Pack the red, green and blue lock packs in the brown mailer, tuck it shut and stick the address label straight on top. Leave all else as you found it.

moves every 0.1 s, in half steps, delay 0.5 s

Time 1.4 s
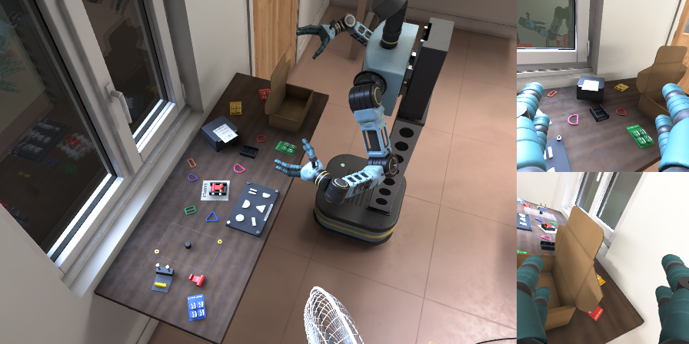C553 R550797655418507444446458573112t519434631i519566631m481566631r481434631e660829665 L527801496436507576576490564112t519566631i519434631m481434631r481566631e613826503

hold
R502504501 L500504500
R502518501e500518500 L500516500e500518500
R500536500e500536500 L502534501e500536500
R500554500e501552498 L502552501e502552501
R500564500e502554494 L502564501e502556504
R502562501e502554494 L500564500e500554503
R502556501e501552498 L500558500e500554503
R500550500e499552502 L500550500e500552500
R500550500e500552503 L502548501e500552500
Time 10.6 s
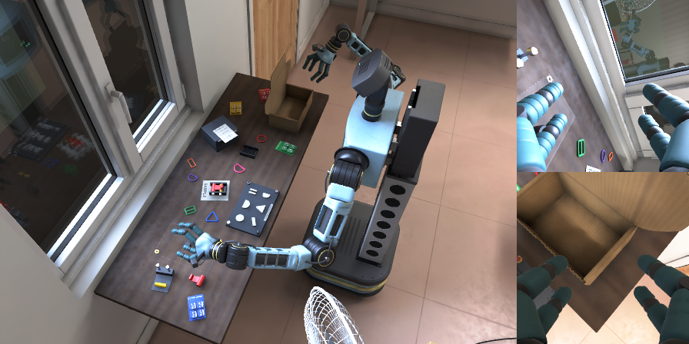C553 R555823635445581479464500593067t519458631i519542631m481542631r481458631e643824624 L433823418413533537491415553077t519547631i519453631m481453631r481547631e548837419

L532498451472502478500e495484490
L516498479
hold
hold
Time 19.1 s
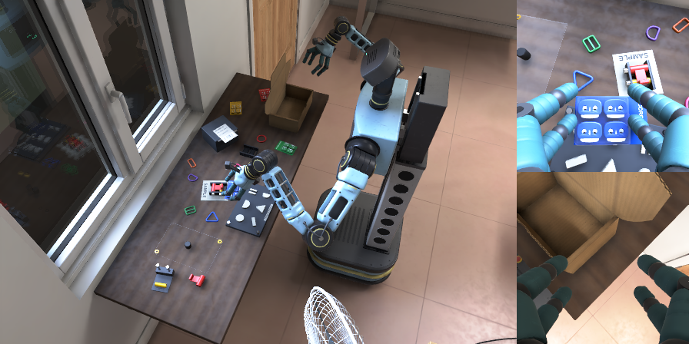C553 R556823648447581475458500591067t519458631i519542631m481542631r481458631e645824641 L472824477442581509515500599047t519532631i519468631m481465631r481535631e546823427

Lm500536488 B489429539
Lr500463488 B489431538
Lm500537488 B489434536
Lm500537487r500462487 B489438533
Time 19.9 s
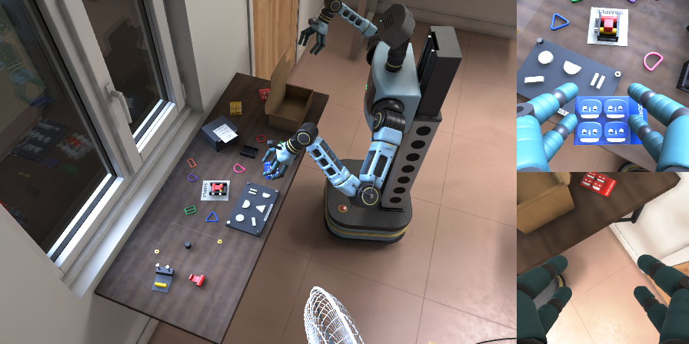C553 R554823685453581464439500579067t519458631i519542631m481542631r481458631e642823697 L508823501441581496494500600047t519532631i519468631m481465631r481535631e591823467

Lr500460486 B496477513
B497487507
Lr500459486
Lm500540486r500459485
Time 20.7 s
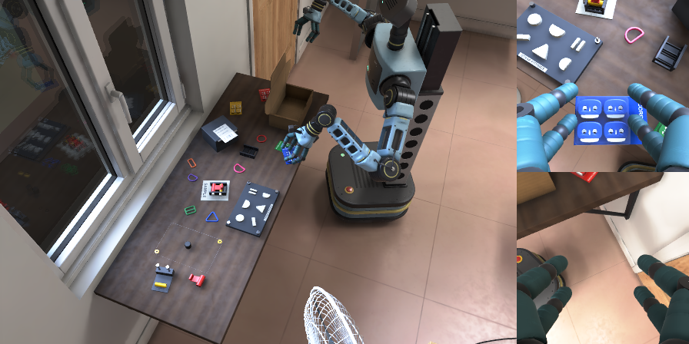C553 R549824706458581459430500572067t519458631i519542631m481542631r481458631e635823730 L525823517442581489482500598047t519532631i519468631m481465631r481535631e613823495

hold
R480516477499508502500 L505500534500504500500
R457534452498516506500 L509500572500510500500e480492501
R428548424495522509500 L513500610500516500500e466488505
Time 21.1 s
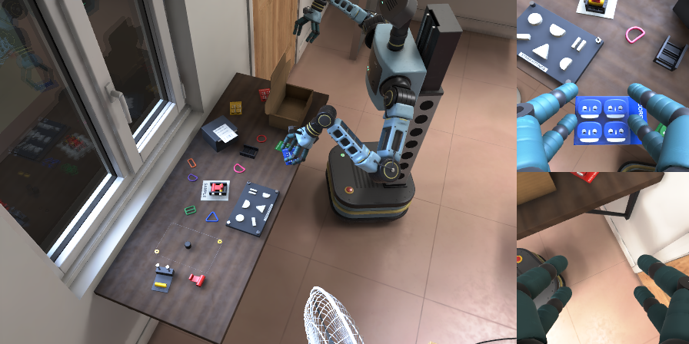C553 R549823705457581459431500572067t519458631i519542631m481542631r481458631e635823730 L525824517442581489482500598047t519532631i519468631m481465631r481535631e613823495

R414552407494520510500 L514502629500520497500e454478505
R405544393495508512500 L517502642501524498500e442480515
R407538387496492510500 L518502643503526497500e434486524
R419526398498478506500e404400533 L516502634503526497500e434490530
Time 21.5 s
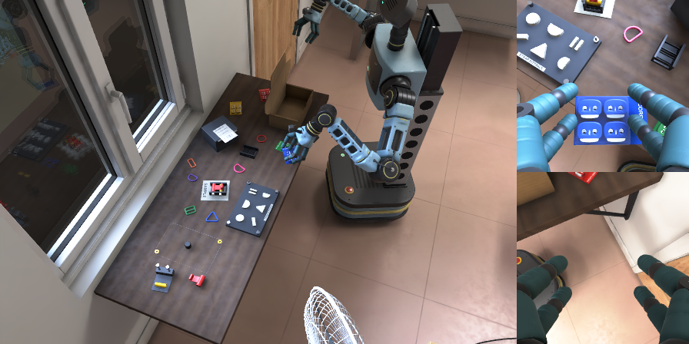C553 R549824705457581459431500573067t519458631i519542631m481542631r481458631e635823730 L525824518442581490483500598047t519532631i519468631m481465631r481535631e613823496

R434518421499470504500e407442512 L515502619503524497500e437490533
R440510435500462503500e403518477 L513502612501524498500e438482531
R434506424502444501500 L515502622501526498500e432482541
R428504406506426500500 L515502635501530496500e424478553
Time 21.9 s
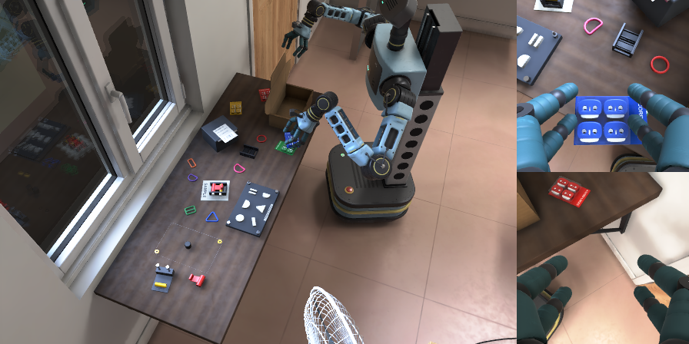C553 R533833687449577462439499579067t519458631i519542631m481542631r481458631e629820732 L528824542442581496495501600047t519532631i519468631m481465631r481535631e605820497

R428500397507412498500 L513506644501530496500e421488572
R433498397508410497500 L513508647501530496500e423482576
R441496398508410497500 L513510647503528497500e428484586
R448498399510416498500 L511512640501524498500
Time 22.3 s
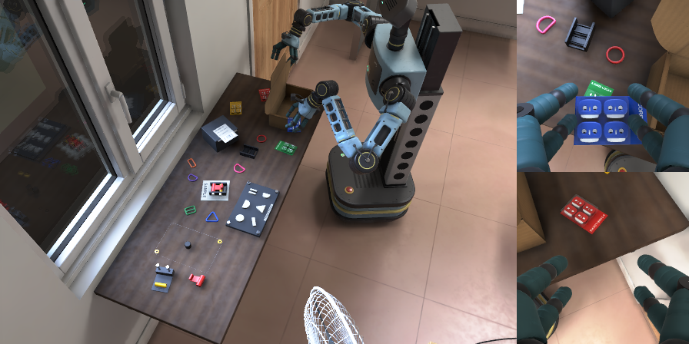C553 R521837673456577453426498567067t519458631i519542631m481542631r481458631e613809735 L530825563443582504509501600047t519532631i519468631m481465631r481535631e594819502

R461506408510434498500 L505520619501520498500
R474512424507456498500 L499524589503514500500
R488510453503478500500 L499518552503510500500
hold
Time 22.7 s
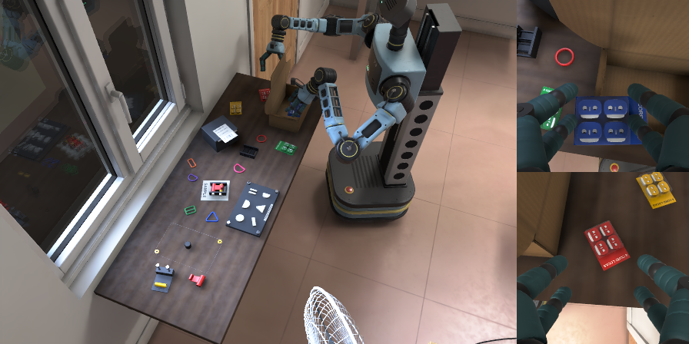C553 R509838656485579441403499523067t519458631i519542631m481542631r481458631e587820718 L532826587447584513525501597047t519532631i519468631m481465631r481535631e581816513

hold
hold
hold
R501500498
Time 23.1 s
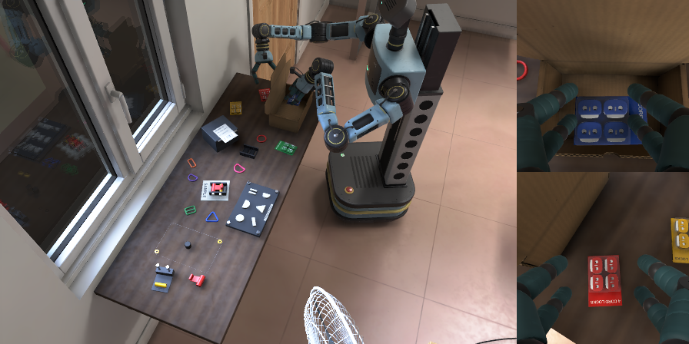C553 R502839641510582443401501484067t519458631i519542631m481542631r481458631e568814698 L532830607449584519535501594047t519532631i519468631m481465631r481535631e572814527

hold
L501498498
hold
hold
R504522493 L496534502
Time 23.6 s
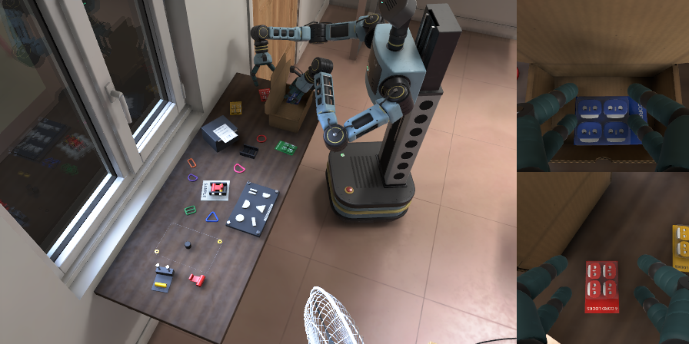C553 R502839640510582443402500483067t519458631i519542631m481542631r481458631e567814695 L532830609449584520537500593047t519532631i519468631m481465631r481535631e571815529

R508546485 L489570504
R510564479 L485600505
R510566479 L485602505
R509556484 L490590505
R506546490 L495570503
R504528495 L499542502
hold
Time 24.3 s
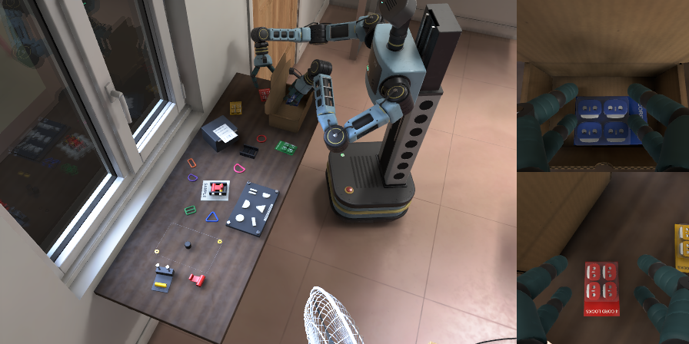C553 R502843639510582443401500483067t519458631i519542631m481542631r481458631e567815695 L531835609449584520537500593047t519532631i519468631m481465631r481535631e572817528

hold
Rt500506500i500494500m500494500r500506500 Lt500507500i500493500m500536488r500464488
Rt500512500i500488500m500488500r500512500 L501500498t500514500i500486500m500529493r500471493
Rt500512500i500488500r500512500 Lt500513500m500527494r500473494
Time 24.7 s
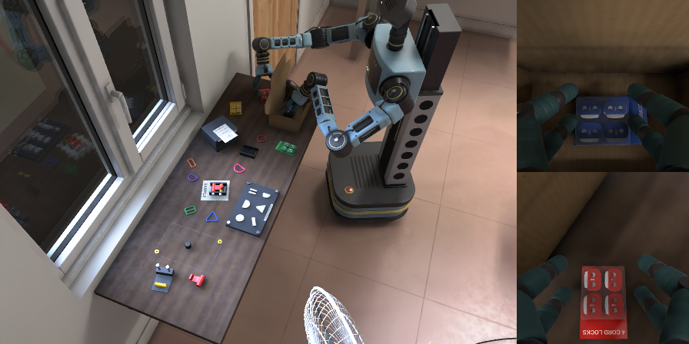C553 R503853636510582443401500483067t519458631i519542631m481542631r481458631e569820694 L528851610449584520537500593047t519532631i519468631m481465631r481535631e576822527

Rt500507500i500493500m500492500r500508500 Li500491500m500525495r500475495
Rt500504499i500494499m500494499r500506499 Lm500523495r500477495
Rt500506499i500490498m500489498r500511498 Lm500521496r500479496
Rt500507498i500488497m500486497r500514497 Lm500519497r500481497
